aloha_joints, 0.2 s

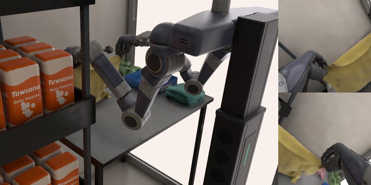R joints 0 33 -31 108 -7 -76 24, 562 -26 1050, 47 9 -88, 87 16 47, 0, tips 16 45 121, 22 56 125, 4 54 124, -12 52 122, -28 54 109. L joints -1 29 21 113 20 -81 -25, 560 245 1049, 47 -8 -88, -87 15 -47, 0, tips 16 -43 122, 22 -57 125, 4 -58 124, -12 -54 122, -27 -55 110. Torso joints 593. Base. Camera -534 972 1560, 62 -65 -44, -70 -71 6
[-0.024, 0.498, 0.369, 1.969, 0.350, -1.414, -0.431, 0.00, 0.016, -0.043, 0.122, 0.022, -0.057, 0.125, 0.004, -0.058, 0.124, -0.012, -0.054, 0.122, -0.027, -0.055, 0.110, 0.004, 0.582, -0.545, 1.891, -0.130, -1.330, 0.414, 0.00, 0.016, 0.045, 0.121, 0.022, 0.056, 0.125, 0.004, 0.054, 0.124, -0.012, 0.052, 0.122, -0.028, 0.054, 0.109, 0.593, 0.000, 0.000, 0.000]

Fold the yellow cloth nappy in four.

[-0.024, 0.433, 0.374, 2.023, 0.359, -1.431, -0.431, 0.00, 0.017, -0.054, 0.117, 0.021, -0.048, 0.122, 0.004, -0.055, 0.123, -0.012, -0.054, 0.122, -0.027, -0.055, 0.110, 0.001, 0.520, -0.560, 1.944, -0.157, -1.354, 0.418, 0.00, 0.017, 0.056, 0.116, 0.021, 0.047, 0.121, 0.005, 0.051, 0.123, -0.012, 0.051, 0.122, -0.028, 0.054, 0.109, 0.593, 0.000, 0.000, 0.000]
